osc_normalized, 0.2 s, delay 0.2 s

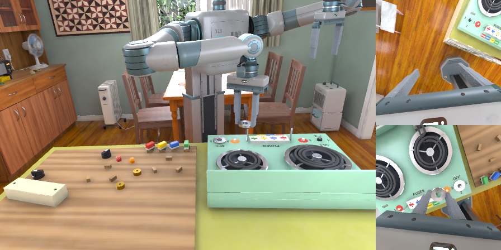R 532 -213 154, -1 0 -100, -89 -46 1, 48. L 459 262 329, 0 0 -100, 0 -100 0, 128. Base. Camera 1165 -752 507, -82 40 -40, 46 89 -5

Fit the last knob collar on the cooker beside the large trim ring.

[0.137, 0.261, 0.000, 0.000, 0.000, 0.000, 0.41, 0.000, 0.002, 0.000, 0.000, 0.000, 0.000, -1.00, 0.000, 0.000, 0.000]
